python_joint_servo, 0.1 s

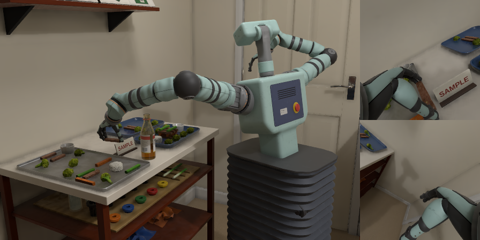R joints 97 124 -49 132 -99 94 -168, 354 -339 277, 0 0 -100, 100 0 0, 81, tips 13 -10 103, 18 89 104, 3 90 105. L joints 92 129 -106 99 142 -39 5, 388 584 85, 13 -33 -93, -94 -35 0, 71, tips 13 4 105, 19 -79 105, 5 -80 105. Torso joints 197. Base. Camera -819 1306 508, 72 -65 -25, -67 -74 -2
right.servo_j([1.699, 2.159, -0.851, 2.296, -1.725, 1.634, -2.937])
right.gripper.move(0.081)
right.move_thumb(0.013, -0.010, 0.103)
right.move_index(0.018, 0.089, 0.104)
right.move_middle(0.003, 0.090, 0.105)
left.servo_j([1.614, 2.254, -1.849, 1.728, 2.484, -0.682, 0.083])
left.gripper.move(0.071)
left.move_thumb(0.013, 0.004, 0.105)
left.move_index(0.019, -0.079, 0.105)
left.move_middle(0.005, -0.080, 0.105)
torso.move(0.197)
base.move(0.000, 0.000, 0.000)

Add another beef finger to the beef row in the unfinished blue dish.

right.servo_j([1.697, 2.154, -0.852, 2.294, -1.729, 1.633, -2.935])
left.servo_j([1.521, 2.192, -1.681, 1.809, 2.334, -0.664, 0.324])
left.gripper.move(0.056)
left.move_thumb(0.013, 0.001, 0.105)
left.move_index(0.020, -0.075, 0.106)
left.move_middle(0.005, -0.079, 0.105)
